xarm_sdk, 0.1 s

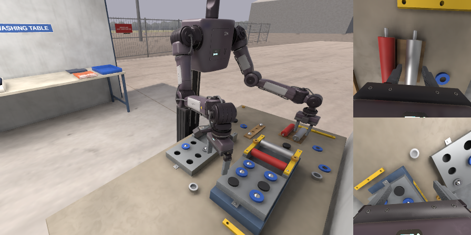R 490 -394 166, 0 0 -100, -93 38 0, 110. L 578 334 48, 0 0 -100, 100 4 0, 52. Base. Camera 773 -809 619, -69 54 -48, 62 79 0
right.set_servo_cartesian([490.1, -393.6, 165.8, 179.9, 0.1, -112.1])
right.set_gripper_position(850)
left.set_servo_cartesian([578.4, 334.0, 47.8, -179.9, 0.2, 92.2])
left.set_gripper_position(403)
base.move(0.0, 0.0, 0.0)

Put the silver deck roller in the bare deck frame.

right.set_servo_cartesian([490.3, -393.7, 165.6, 179.9, 0.1, -112.1])
left.set_servo_cartesian([577.9, 334.5, 33.2, -180.0, 0.2, 92.2])
